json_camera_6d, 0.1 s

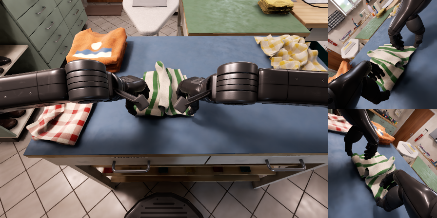R 72 -8 497, -1 56 83, -44 -75 50, 31, tips 15 25 124, 21 70 125, 4 71 125, -13 72 122, -27 74 110. L -80 -12 502, 1 56 83, -44 75 -50, 42, tips 15 -18 124, 21 -75 125, 4 -75 126, -13 -76 122, -27 -78 109. Base. Head 0 49. Camera 1305, 0 -58 -82
{"right": {"position": [0.072, -0.008, 0.497], "rotation": [-0.900, 0.357, -0.250, -0.436, -0.747, 0.501], "gripper": 0.031, "thumb": [0.015, 0.025, 0.124], "index": [0.021, 0.070, 0.125], "middle": [0.004, 0.071, 0.125], "ring": [-0.013, 0.072, 0.122], "little": [-0.027, 0.074, 0.110]}, "left": {"position": [-0.080, -0.012, 0.502], "rotation": [0.899, 0.359, -0.252, -0.438, 0.747, -0.499], "gripper": 0.042, "thumb": [0.015, -0.018, 0.124], "index": [0.021, -0.075, 0.125], "middle": [0.004, -0.075, 0.126], "ring": [-0.013, -0.076, 0.122], "little": [-0.027, -0.078, 0.109]}, "base": [0.000, 0.000, 0.000], "head": [-0.001, 0.848]}

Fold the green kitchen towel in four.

{"right": {"position": [0.072, 0.001, 0.510], "rotation": [-0.900, 0.358, -0.251, -0.437, -0.748, 0.499], "gripper": 0.033, "thumb": [0.015, 0.022, 0.124], "index": [0.021, 0.070, 0.125], "middle": [0.004, 0.071, 0.125], "ring": [-0.013, 0.072, 0.122], "little": [-0.027, 0.073, 0.109]}, "left": {"position": [-0.080, -0.003, 0.514], "rotation": [0.899, 0.359, -0.252, -0.439, 0.748, -0.498], "gripper": 0.042, "thumb": [0.015, -0.019, 0.124], "index": [0.021, -0.074, 0.125], "middle": [0.004, -0.076, 0.126], "ring": [-0.013, -0.076, 0.122], "little": [-0.027, -0.078, 0.109]}, "base": [0.000, 0.000, 0.000], "head": [-0.001, 0.846]}
